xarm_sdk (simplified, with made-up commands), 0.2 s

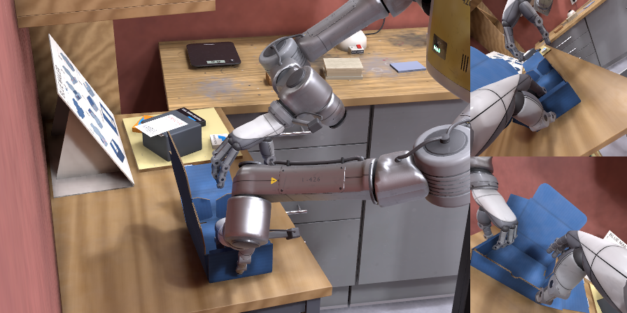R 610 40 131, 16 0 -99, 99 -1 16, 83, tips 10 1 134, 25 102 136, 6 99 135, -11 100 131. L 666 194 32, 0 -14 -99, 4 99 -14, 3, tips 17 -42 133, 25 -62 135, 7 -62 135, -12 -63 130. Base. Camera 985 1333 911, -23 -85 -47, -96 27 -1
right.set_servo_cartesian([610.1, 40.0, 131.2, 170.6, -0.3, 89.5])
right.set_gripper_position(684)
right.move_thumb(10.5, 1.1, 134.2)
right.move_index(24.8, 102.4, 136.0)
right.move_middle(6.3, 99.2, 135.5)
right.move_ring(-11.1, 100.0, 131.2)
left.set_servo_cartesian([665.8, 193.8, 31.6, -172.2, 0.1, 177.8])
left.set_gripper_position(29)
left.move_thumb(17.3, -42.0, 132.8)
left.move_index(24.6, -61.7, 134.7)
left.move_middle(6.5, -61.6, 134.7)
left.move_ring(-11.5, -62.9, 130.1)
base.move(0.0, 0.0, 0.0)

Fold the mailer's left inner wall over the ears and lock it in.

right.set_servo_cartesian([605.3, 48.2, 130.3, 168.7, -0.7, 92.0])
right.set_gripper_position(643)
right.move_thumb(11.5, 4.1, 134.2)
right.move_index(24.8, 99.4, 136.0)
right.move_middle(6.3, 96.6, 135.5)
right.move_ring(-11.1, 96.0, 131.2)
left.set_servo_cartesian([664.4, 192.3, 25.3, -172.2, -0.2, 177.7])
left.set_gripper_position(0)
left.move_thumb(19.2, -62.9, 123.9)
left.move_index(22.5, -49.4, 129.9)
left.move_middle(6.4, -54.8, 132.6)
left.move_ring(-11.5, -62.1, 129.9)
